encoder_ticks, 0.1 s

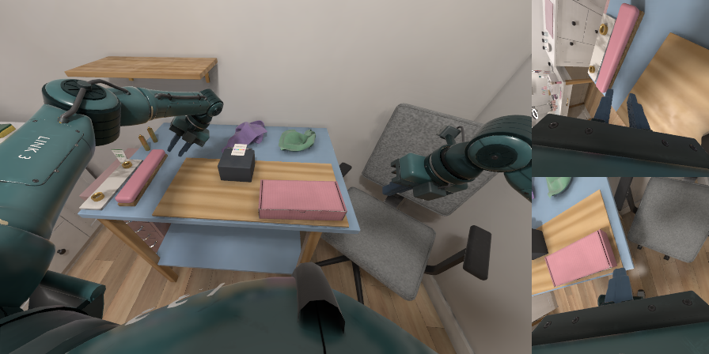R joints 52 55 -42 121 69 -91 52, 457 -215 180, 36 21 -91, 6 -98 -21, 0. L joints 96 28 -122 52 81 -102 45, 549 422 137, -29 64 -72, 30 -65 -70, 26. Torso joints 382. Base. Camera 109 17 513, 70 15 -70, 20 -98 0
2639,2673,1574,3428,2835,1014,2640,0,3141,2372,662,2641,2971,884,2557,26,382,0,0,2048

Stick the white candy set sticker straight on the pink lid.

2637,2674,1575,3425,2836,1017,2636,0,3140,2369,662,2638,2970,883,2557,26,382,5,-4,2027
